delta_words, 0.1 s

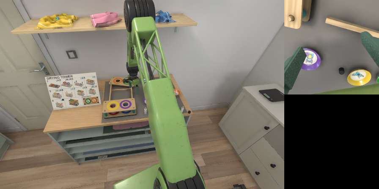R -74 789 879, 0 100 0, -60 0 80, 104. Base. Camera 921, 0 69 72, 100 0 0

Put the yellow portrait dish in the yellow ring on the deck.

R right 19 down 5 away 24 cw 9 B500500500
